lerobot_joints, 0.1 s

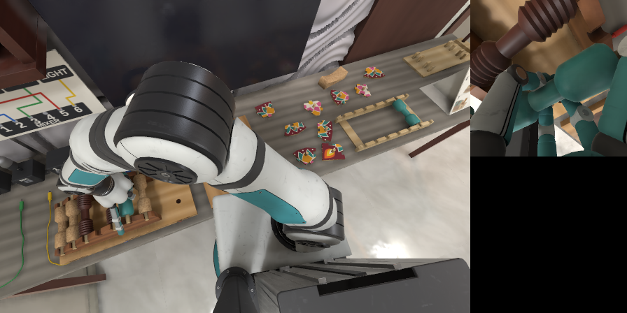R joints -72 33 105 -9 40 157, 250 507 141, 11 2 -99, 20 -98 1, 0, tips 0 -8 142, 117 -38 125, 7 2 148, -7 1 148, -113 -37 129. Torso joints 679. Base. Camera 1 180 843, 43 -7 -90, -16 -99 0
{"j1.pos": -71.9, "j2.pos": 32.5, "j3.pos": 104.8, "j4.pos": -8.6, "j5.pos": 40.1, "j6.pos": 157.0, "grip.pos": 0, "thumb_x.pos": 0.0, "thumb_y.pos": -8.4, "thumb_z.pos": 142.3, "index_x.pos": 116.7, "index_y.pos": -37.8, "index_z.pos": 125.2, "middle_x.pos": 6.8, "middle_y.pos": 1.8, "middle_z.pos": 148.4, "ring_x.pos": -6.7, "ring_y.pos": 1.1, "ring_z.pos": 148.1, "little_x.pos": -112.8, "little_y.pos": -36.6, "little_z.pos": 129.0, "t1.pos": 679.1, "forward.pos": 0.0, "left.pos": 0.0, "turn_left.pos": 0.0}

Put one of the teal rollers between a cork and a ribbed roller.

{"j1.pos": -72.3, "j2.pos": 32.4, "j3.pos": 105.1, "j4.pos": -10.1, "j5.pos": 39.6, "j6.pos": 158.2, "grip.pos": 0, "thumb_x.pos": 0.0, "thumb_y.pos": 3.9, "thumb_z.pos": 133.8, "index_x.pos": 117.1, "index_y.pos": -37.8, "index_z.pos": 124.9, "middle_x.pos": 5.4, "middle_y.pos": -3.2, "middle_z.pos": 146.6, "ring_x.pos": -6.0, "ring_y.pos": -3.8, "ring_z.pos": 146.1, "little_x.pos": -112.1, "little_y.pos": -36.5, "little_z.pos": 128.8, "t1.pos": 679.1, "forward.pos": 0.0, "left.pos": -0.2, "turn_left.pos": 0.0}
